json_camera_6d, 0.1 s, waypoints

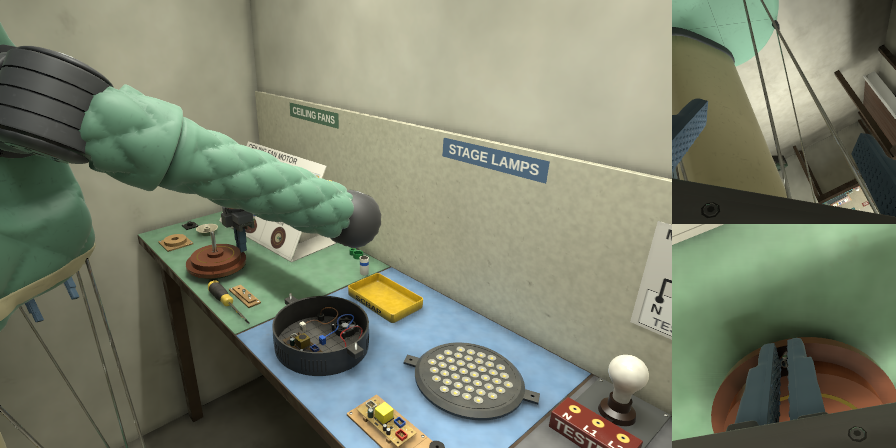R -280 66 1418, 2 91 41, 59 32 -74, 8. L -730 214 1249, 50 86 -13, 85 -52 -13, 110. Base. Camera 679, -2 -91 -41
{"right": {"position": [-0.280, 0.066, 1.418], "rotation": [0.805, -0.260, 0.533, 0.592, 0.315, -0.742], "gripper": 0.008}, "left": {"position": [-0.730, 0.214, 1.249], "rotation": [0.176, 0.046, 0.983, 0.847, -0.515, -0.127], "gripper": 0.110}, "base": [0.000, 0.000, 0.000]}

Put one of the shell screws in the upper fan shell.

{"right": {"position": [-0.280, 0.064, 1.418], "rotation": [0.805, -0.259, 0.534, 0.593, 0.311, -0.743], "gripper": 0.005}, "left": {"position": [-0.730, 0.214, 1.249], "rotation": [0.176, 0.046, 0.983, 0.847, -0.516, -0.127], "gripper": 0.110}, "base": [0.000, 0.000, 0.000]}
